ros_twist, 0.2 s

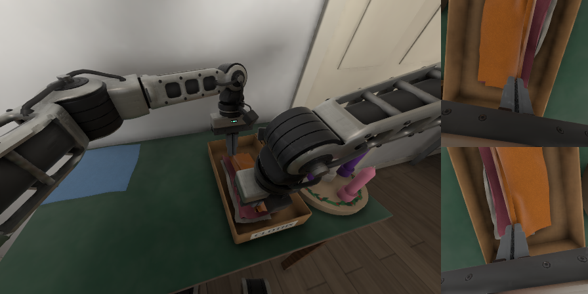R 295 -80 796, 19 5 -98, 26 -97 0, 3. L 460 -35 796, -19 -5 -98, -25 97 0, 3. Base. Head 0 41. Camera 124 0 1108, 75 0 -66, 0 -100 0

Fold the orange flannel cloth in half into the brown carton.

right_twist: {linear: {x: -0.013, y: 0.055, z: -0.047}, angular: {x: 0.00, y: 0.00, z: 0.00}}
right_gripper: {position: 0.003}
left_twist: {linear: {x: -0.018, y: 0.054, z: -0.042}, angular: {x: 0.00, y: 0.00, z: 0.00}}
left_gripper: {position: 0.002}
cmd_vel: {linear: {x: 0.000, y: 0.000}, angular: {z: 0.00}}
head: {pan: 0.00, tilt: 0.00}
